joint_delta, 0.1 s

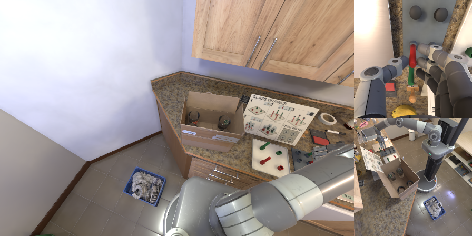R joints 53 76 1 40 -16 71 -162, 548 -604 1022, 10 -1 -99, 4 100 0, 16, tips 0 -21 176, 30 18 178, 0 18 178, -30 18 178. Torso joints 988. Base. Camera 11 177 1848, 57 17 -81, 29 -96 0

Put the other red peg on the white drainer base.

R500500500500500500500497t500501500i500499500m500499500r500499500 B500500500
